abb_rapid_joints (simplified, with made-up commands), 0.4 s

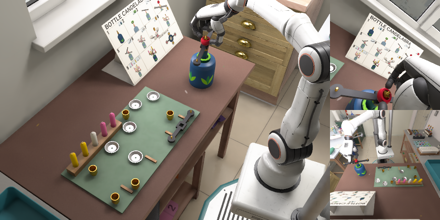R joints 49 -4 105 8 57 -55, 471 -343 1005, 0 1 -100, 94 -34 0, 22, tips 23 36 154, 24 95 156, 9 64 89, -14 61 79, -31 60 72. Torso joints 356. Camera 188 834 1934, 24 -62 -75, -93 -37 1
MoveAbsJ [49.2,-4.3,104.7,8.4,57.3,-55.0], v10, fine, tool0;
g_MoveTo 22.1;
Set_thumb [23.4,36.3,154.2];
Set_index [24.2,95.3,155.5];
Set_middle [8.8,64.1,89.0];
Set_ring [-14.0,61.2,79.3];
Set_little [-31.1,59.7,72.3];
Set_torso [356.1];

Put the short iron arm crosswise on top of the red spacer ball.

MoveAbsJ [45.2,-7.6,103.2,6.8,64.2,-59.4], v200, fine, tool0;
g_MoveTo 22.2;
Set_thumb [23.4,36.0,154.3];
Set_index [24.2,96.1,155.8];
Set_middle [8.8,61.4,100.1];
Set_ring [-13.9,58.6,87.1];
Set_little [-30.7,57.1,78.5];
